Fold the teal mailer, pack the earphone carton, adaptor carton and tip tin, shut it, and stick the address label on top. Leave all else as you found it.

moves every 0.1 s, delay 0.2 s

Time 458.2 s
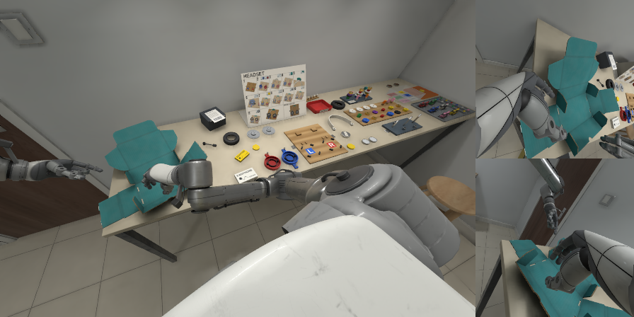C549 R427625323461592506415462536033t515527634i525578635m506575635r489543570e546626326 L361617336594534496521433428050t511494634i516403636m507453580r489457571e358557244

R504512493495509502500 L500505501488484490500
R504514494496509502500 L504506501488483490500
R504515494496508501500 L506507500488483490500e497509488
R503515495496507501500 L506507499488484489500e498511489
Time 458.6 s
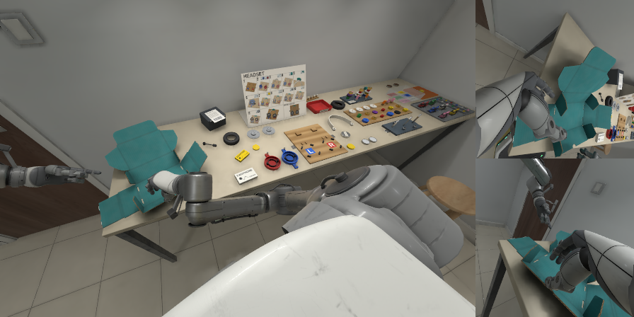C549 R428630319460591504422463551038t514524635i526577636m507578635r489543571e546633314 L359619337597519515524418448050t511494634i516403636m507453580r489457571e358558243

R503517497497505501500 L506507500488484489500e499506489
R502514498498503500500 L506505501491487492500e498502494
R502507499 L504502500495493496500
hold
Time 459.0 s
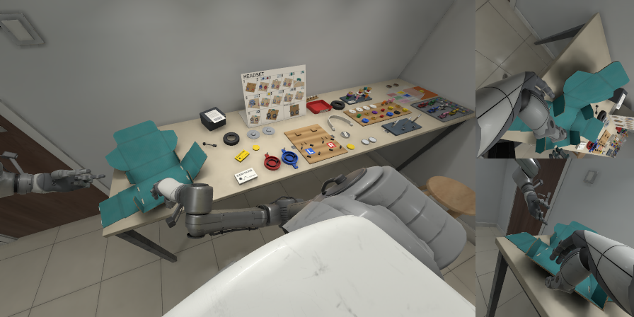C549 R429638318459591503429466561038t514524635i526577636m507578635r489543571e548637305 L361623338593508537520407470050t511494634i516403636m507453580r489457571e356561237

hold
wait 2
L502498500
R503498500 L503497500
hold
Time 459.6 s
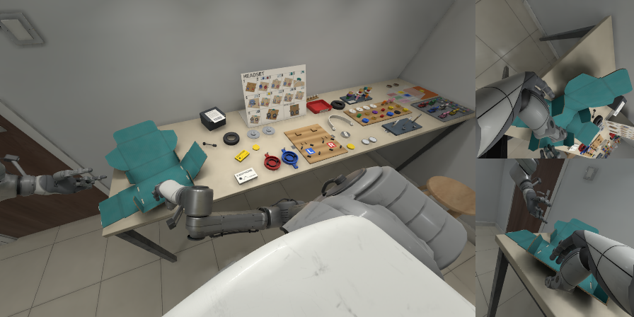C549 R429639317459591503429466562038t514524635i526577636m507578635r489543571e548638304 L361623339590506542518405475050t511494634i516403636m507453580r489457571e355560235

L502498500
hold
hold
hold
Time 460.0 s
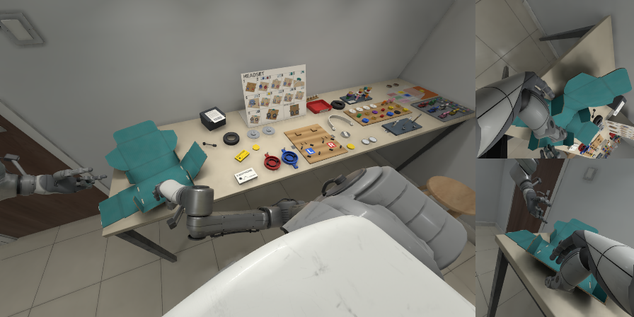C549 R429639317459591503429466562038t514524635i526577636m507578635r489543571e549638304 L361623339590506542518405475050t511494634i516403636m507453580r489457571e355560235

Lt499504499i500495498m500499503
Lt497517498i502480493m499491518r499499512
Lt496531492i505470488m498460539r498482537
Lt496535484i507466482m499423532r497437547
Lt497527482i506478486m501417510r499409524
Li504485488r502428501
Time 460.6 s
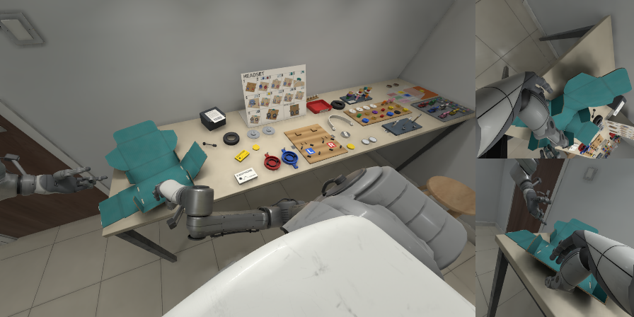C549 R429639317459591503429466562038t514524635i526577636m507578635r489543571e549638304 L361623339590506542518405475083t509512632i518384629m505442603r488455588e355560235

Lm501477491
Lr501485492
Rt501503500i500497500 Lt500499501i500500501m500499501r500495499
R498503503t501507500i500494500m500496501 L504500501t500499500i500499500m500499500
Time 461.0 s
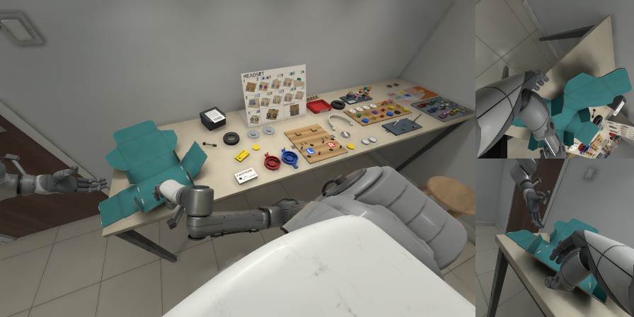C549 R429639317459591503429466562038t514524635i526577636m507578635r489543571e549638304 L361623339590506542518405475104t506538616i525359613m506360613r489366613e355560235

R493508508499500500500i500494500 L507502504500499500500t500496503i500502501m500501500
R491510511499500499500t501506500i500493500m500495500 L508504506500498499500t500499500i500503502m500503502
R491510512499501499500t501505500i500493500m500494500 L508504506t500498502m500501501
R494507508t501505500i500493500m500494500 L508504505499499499500t500502499i500499500
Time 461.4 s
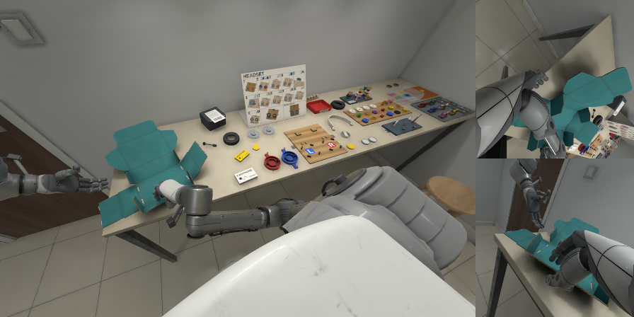C549 R428641319459591502429467562028t515529635i526572636m507575636r489543571e548638304 L363623340590506543518405475104t506537616i525358612m506358613r489361612e356561236

Rt501505500i500493500m500495500 L508503504499499499500t500501499i500499500
Rt501505500i500493500m500494500 L508503505i500501501m500502502
Rt501505500i500493500m500494500 L508502505500499500500t500501499i500502502
Rt500500499i500498499m500494500 L508502505499498500500
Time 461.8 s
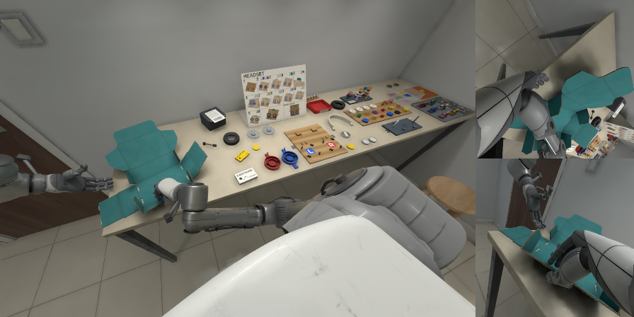C549 R425644322460592502429468563014t516535635i526564636m506568636r489543571e546637305 L365626342590505544517404477104t506537617i525359614m506359614r489361612e357562237

R501499500499500500500m500494499 L508501504
R499497503494500496500t500500499m500494499 L508500505
R497495506488500491500t500504499i499496499m500499499 L509500505500500499500
R495494508484500488500t501512497i499493498m500498498r500500498e474485528 L509501505
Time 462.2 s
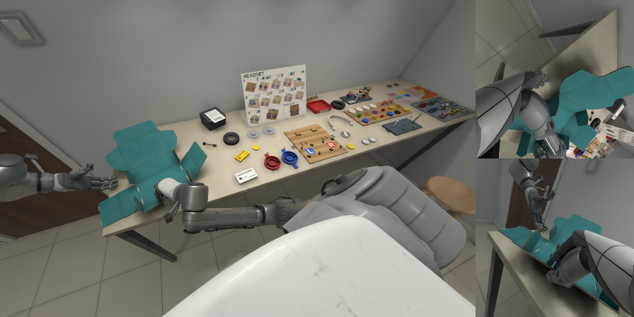C549 R425644322460592501429468563009t516536634i526561636m507561636r489543571e545637305 L368627345589505546517404478104t506537616i525361616m506361616r489361612e357563238

R495494508483499487500t502518495i498491497m500495497r500500497 L508500504
R495494508483499487500t502519494i498491496m500492496r500500497 L508499504
R495495508483500488500t501516495i497490496r500500497 L508498504
R495497508483500488500t501513496m499491496r500500497 L508498504
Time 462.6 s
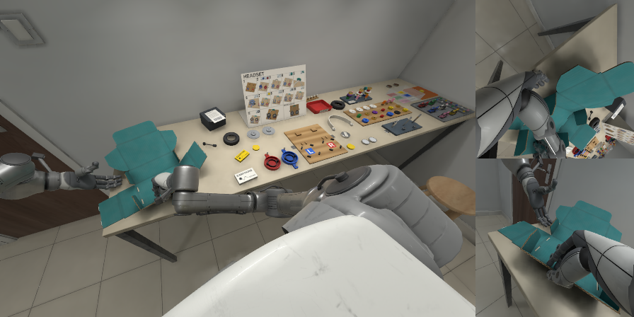C549 R423643325475595481426494567006t517538634i526559636m507561635r489543570e536632315 L371628347589504546516404478104t506537616i525361616m506361616r489361612e358564240

R495498509483500487500t500512496i498489496r500500497 L508499504
R494499509483500487500t500512496r500501497 L508499504
R494500509484499488500t500513496r500501497e476479519 L507499504
R497501505489499492500t500513496i497491497m499493497r500501497e487482519 L506499502
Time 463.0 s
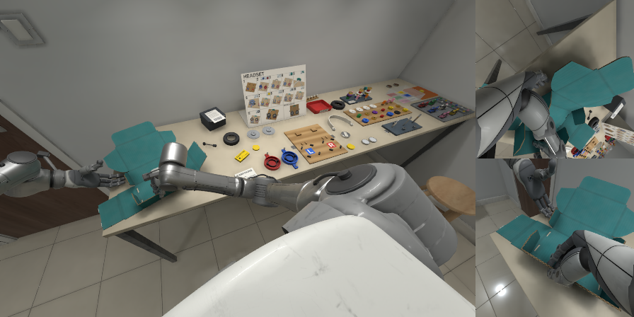C549 R421641327492590457428524565003t517540633i526559635m507560635r489543566e524626322 L374628349589504546516404478104t506537616i525361616m506361616r489361612e358564241

R500503502t500513496r500501497e497489513
R502506499499500499500t500514495e501496506
R502508499t500514495i498491496r500501499
R502508499t500514496m500495498r500502499
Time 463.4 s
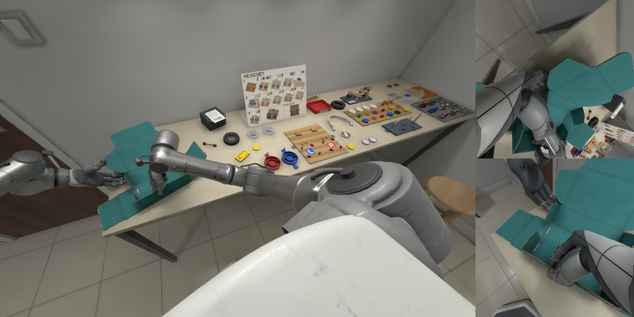C549 R419641329502582443432542559003t517540633i525558635m506559634r489545562e519619328 L376628350589504546516404478104t506537616i525361616m506361616r489361612e359564242

Rt500514496
Rt500515496
Rt500515495m500497499
Rt500515495
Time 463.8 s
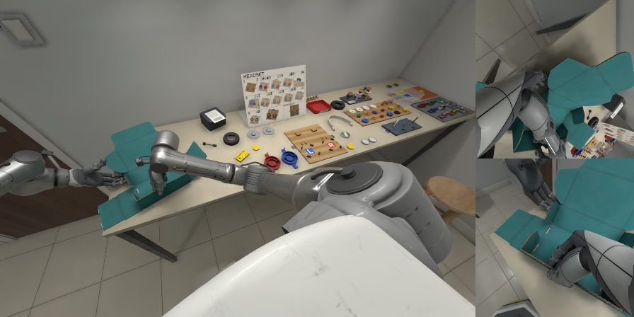C549 R419642330502582443432542560002t517539633i525556635m506558633r489547560e519619329 L376628350589504546516404478104t506537616i525361616m506361616r489361612e359564242

Rt500515495
Rt500515495 L507499502501499501500
Rt500514495 L514499504502497502500e499495501
Rt499514496 L517499503503497503500
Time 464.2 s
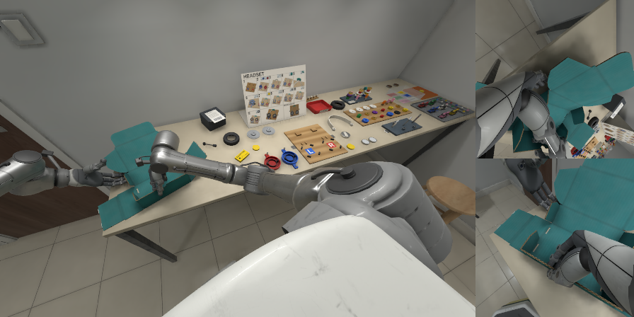C549 R419642330502583444432542560002t517539633i525557635m506558633r489547560e519619329 L376628350589504546516404478104t506537616i525361616m506361616r489361612e359564242

Rt499514496m500497500 L517498500505498504500
Rt499514496 L515499496508500507500
Rt499515495 L514500492510501509500
Rt499515495 L513500489512502511500
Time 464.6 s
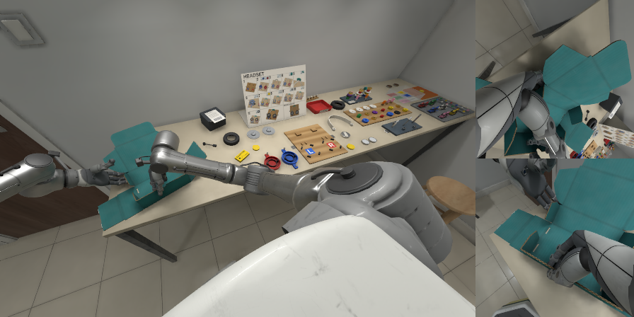C549 R419642330502582443432542560002t517539633i525557635m507558634r489547560e519619329 L383628351587506549522407472104t506537616i525361616m506361616r489361612e357561240

Rt499515495 L514501487513502512500
Rt499514495 L514501487513502512500
Rt499514496 L513501488513502511500
Rt499514496 L513502488513502512500i500501501
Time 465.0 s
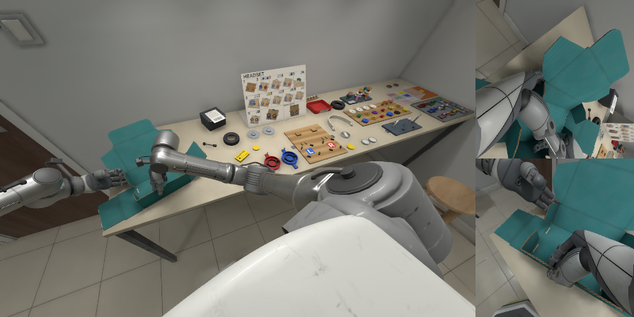C549 R419642330502583444432542560002t517539633i525557635m507558634r489547560e519619329 L388629346587512548536418455104t506537616i525361615m506361616r489361612e354559233

Rt499514496 L513504487513501512500
Rt499515495i499493498 L514504488513501512500
Rt498515495m500497499 L513505488512502512500i501502501
Rt498515495 L513506488513502512500e501496505
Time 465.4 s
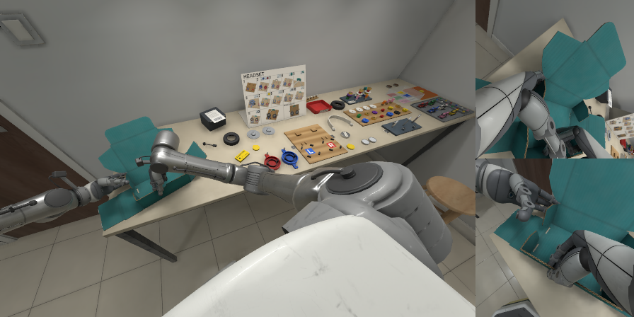C549 R419642330502583444432542560002t517539633i525557635m507558634r489547560e519619329 L393631341585518549548437440104t506537616i525361615m506361616r489361612e353554230

Rt498514495i498493497 L513508488514501512500e501504503
Rt498514495 L511508490512500511500i500503502e501510501
Rt498514495 L510507492510500509500e501512500
Rt498514495 L509506494508499506500i499503503
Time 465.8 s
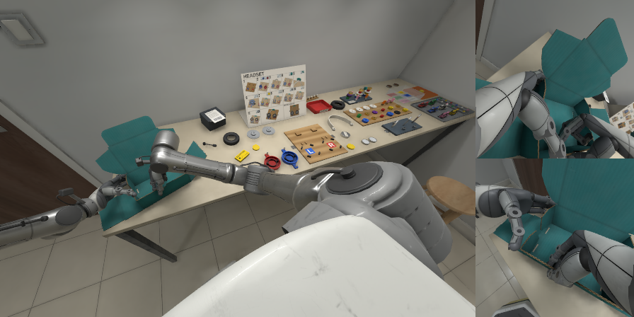C549 R419642330502582443432542560002t517539633i526556635m507558634r489547560e519619329 L397634336582524552557460428104t506537616i526360615m506361616r489361612e353550233

Rt498514495m500498499 L508504497505499504500i499504503
Rt498514496 L507504499503499503500
Rt498514496 L506504500503499503500
Rt498515496 L505504500503500502500
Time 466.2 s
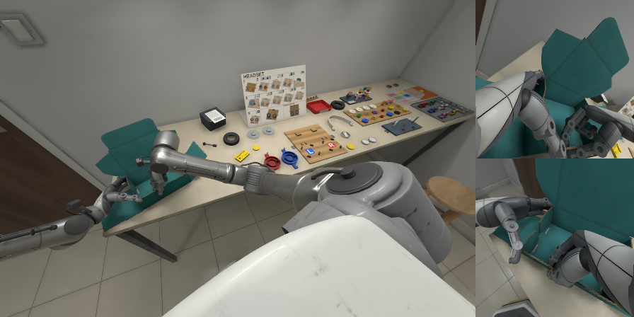C549 R419642330502582443432543560001t517539633i526556634m507558634r489547560e519619329 L399636334578526557562474426104t506537616i526360615m506361616r489361612e354553233

Rt498515496 L504504500502500502500i498504503
Rt498515495 L504503500502500502500i498505503
Rt498515495 L504504500503501502500
Rt498514495
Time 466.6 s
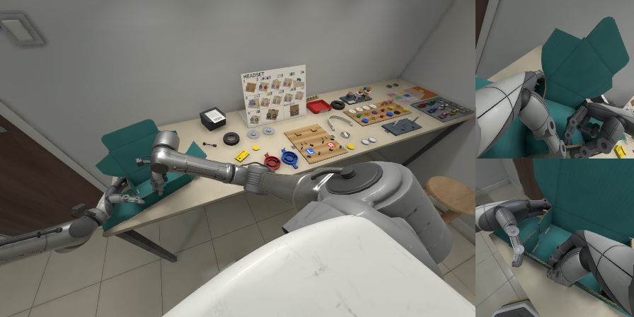C549 R419642330502582443432543560001t517539634i526556634m507558634r489547560e519619329 L399638334576526559564480426104t506538616i525361615m506361616r489361612e354555233

R502505498t498514495 Lt500498501
Rt498514495 Lt500497502i501502501r500502502
Rt497514496 Lt499493505i500503502m500502501r500505505
Rt498512496i498494498m500498500 Lt499489508i500506504m500504502
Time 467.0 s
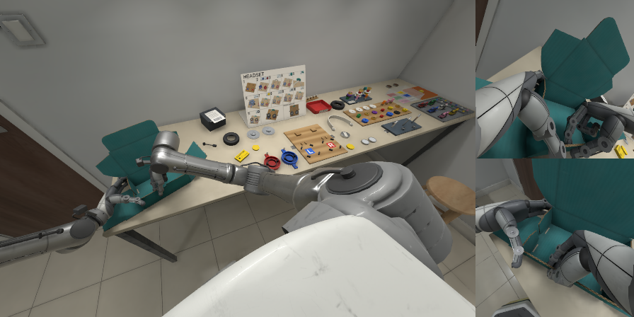C549 R419642330502582443432542560001t517540633i526556634m507558634r489547560e519619330 L399638334576526559564482426104t506539615i524362616m506361616r489361612e354556233

R502504498t499505498i499498499m500499500 Lt499488508
R502503498t500500499i500501500m500501500 Lt499491505i499505503m500501500r500503501
R502501498t500499500 Lt499495502i499502501r500503501
R501500498i500501500m500501500 Lt499495503i500502502m500500501
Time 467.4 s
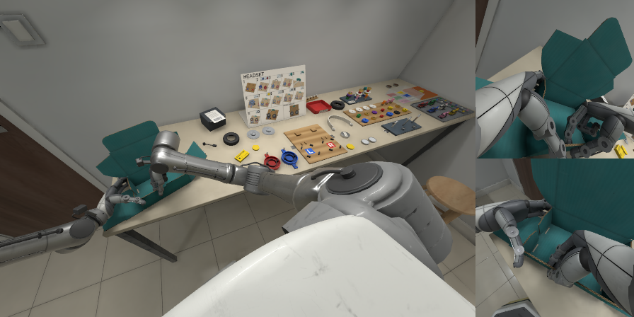C549 R419642330502582443432543560002t517539633i526557635m507558634r489547560e519619330 L399638334576527559564481426104t506536618i525364617m506365618r489364616e354556234

R501497499t500499500m500501500 Lt499497502i500501501m500500501r500501500
R501493499t500498500i500502500m500503500 Lt499497502i500500501m500499501
R501490499t499494500i500508500m500508500r500499502 Lt500498502
R501489499t498490501i501515500m500512501r500497506 Lt500498502r500499500
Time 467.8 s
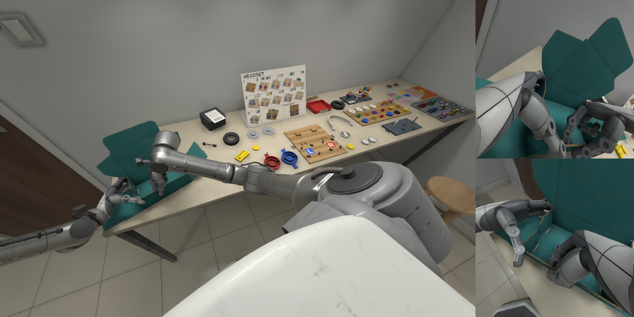C549 R419641330503582443432543559006t516537633i526559635m507560634r489547560e519619330 L400638334576527559564481425104t506538616i525364617m506365618r489365616e354556233

R501486500t498488501i500517500m500513501r500497507 Li500501501
R501481500t498488500i500513500m500513501r500498507 Lt500497502i500502501
R501477500t498488500i499510501m500512501r500499505 Lt500494504i500504502m500501500r500502501
R501475500t498488500i500510501m500512501 Lt500490507i499506504m500502501r500503501
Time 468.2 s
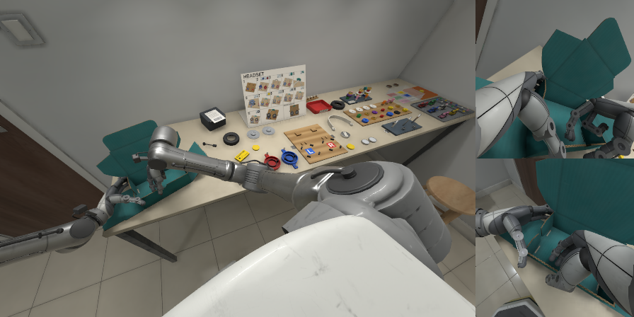C549 R419636329503582443432543559032t515526634i526576635m507573635r489544567e518618331 L400638334576526559564481425104t506539616i525362616m506363618r489364616e354556233

R503475502501497501500t498488500i500510500m500511500r500500502 Lt499488508i499507504m500503501
R506477506502494502500t498489500i500511500m500511500 Lt499491506i499505503m500502500
R512482512504488504500t498489500i500511500m500511500 Lt500495503i500502501m500500499r500501500
R519487518506481506500t498489500i500511500m500511500 Lt500497501i500499499m500498499r499500500
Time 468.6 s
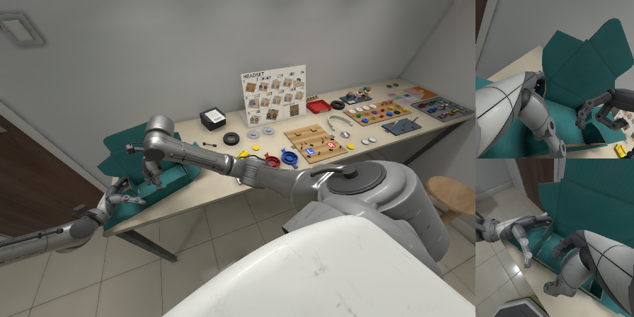C549 R420625330503583444430541558061t512511634i526588636m507589636r489543571e515614334 L400638334576526559564481425104t506536618i525366618m506366619r489365616e354556233

R523489523507477507500t498489500i500510500m500511500 Lt500498500i500498499
R525490525508475508500t498489500i500510500m500510500
R525490525508474509500t499491499i500509500m500510500 Lt500498502m500499500
R526491525508474508500i500508499m500508500 Lt500498502r501500500
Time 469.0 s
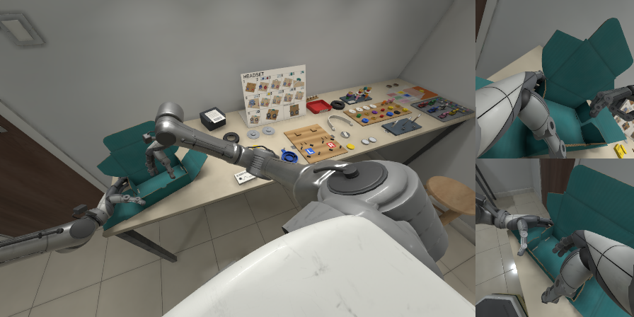C549 R428620339510589455412530538090t510497634i526603636m507603636r489543571e522610341 L400638334577526559564481425104t506538616i525363617m506364618r489364616e354556233

R528492528508475508500
R530493530508475508500
R533494534507476507500 Lt500495504i499503502r500501500
R535496537507478507500 Lt500492506i499505503m500501501r499501501
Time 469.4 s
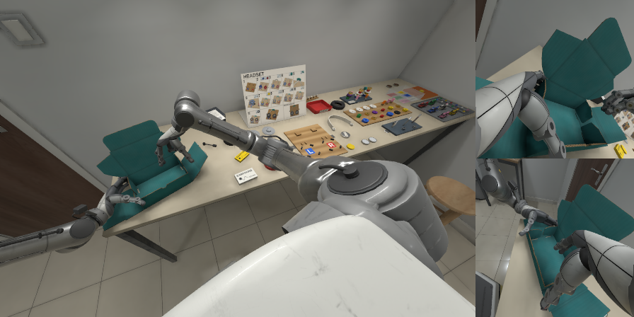C549 R440617351513595471401514504104t509490633i526612635m507612636r489543571e534604348 L400638334577526559564481425104t506539615i525362616m506364618r489364616e354556233

R537496538507478507500e524488509 Lt500490507i499506504m500502501
R537496538507478507500e520488508 Lt500491505i499505503r500501501
R537497539507478506500 Lt500494504i499503502r500502501
R537498539507478506500 Lt500497502i500501500m500499499
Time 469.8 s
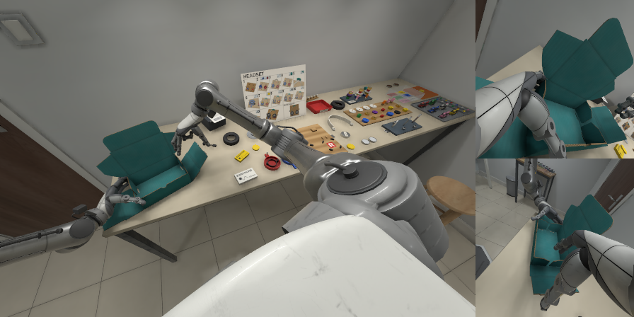C549 R455614368509599486404505471104t509490633i526612635m507612636r489543571e545598352 L400637333576527559564481425104t506536617i525365618m506365619r489364616e354556233

R533502535507480506500 Lt500498501i500499500r500501501
R528508529506483505500 Lt500498501r500501500
R518508518504489503500 Lt500498501i499500500
Lm500499499
